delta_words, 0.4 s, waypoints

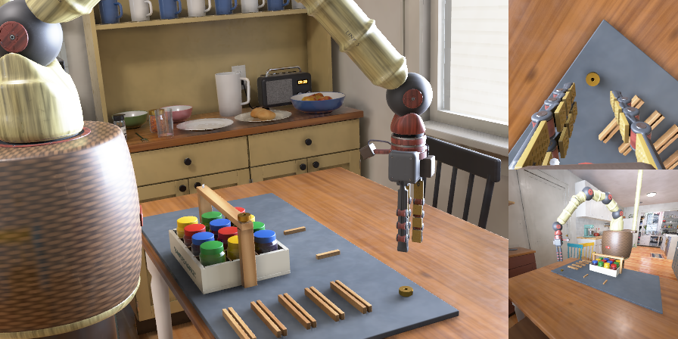R 267 468 1141, -1 100 1, -48 0 -88, 44. Camera 608, -2 26 96, 100 7 0

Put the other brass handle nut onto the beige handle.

R left 3 down 103 away 2 ccw 13 tipright 1
